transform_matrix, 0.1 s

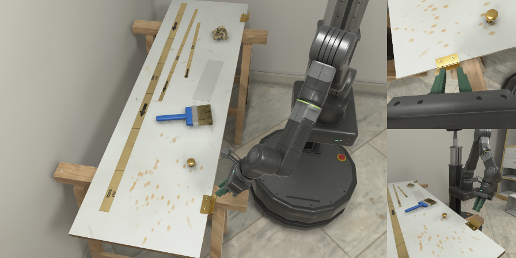R 560 -369 823, 4 -53 -85, -98 16 -15, 22. Camera 1179 -291 1876, -62 -16 -76, -20 98 -4
matrix: -0.212 -0.976 0.044 0.560 -0.833 0.157 -0.531 -0.369 0.512 -0.150 -0.846 0.823; gripper: 0.022

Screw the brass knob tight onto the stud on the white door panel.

matrix: -0.330 -0.942 0.066 0.543 -0.855 0.268 -0.444 -0.387 0.400 -0.203 -0.894 0.828; gripper: 0.035
